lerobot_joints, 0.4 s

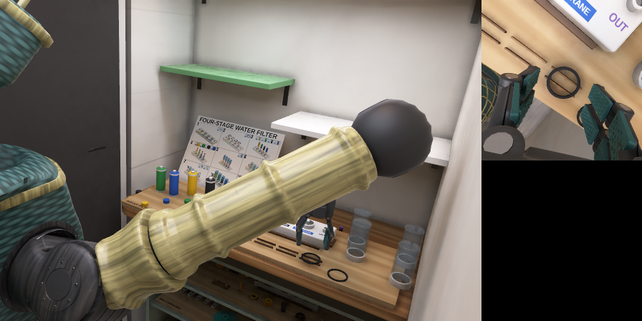R joints 147 49 18 104 -59 -63 8, 701 -453 909, 1 1 -100, 28 -96 -1, 67. Torso joints 522. Base. Camera -314 -626 1479, 87 36 -33, 41 -91 9
{"j1.pos": 146.8, "j2.pos": 49.1, "j3.pos": 17.6, "j4.pos": 103.9, "j5.pos": -59.4, "j6.pos": -62.6, "j7.pos": 8.3, "grip.pos": 60, "t1.pos": 521.9, "forward.pos": 0.0, "left.pos": 0.0, "turn_left.pos": 0.0}

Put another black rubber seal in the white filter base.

{"j1.pos": 146.8, "j2.pos": 49.1, "j3.pos": 17.3, "j4.pos": 103.4, "j5.pos": -59.2, "j6.pos": -62.9, "j7.pos": 8.3, "grip.pos": 60, "t1.pos": 522.0, "forward.pos": 0.0, "left.pos": 0.0, "turn_left.pos": 0.0}
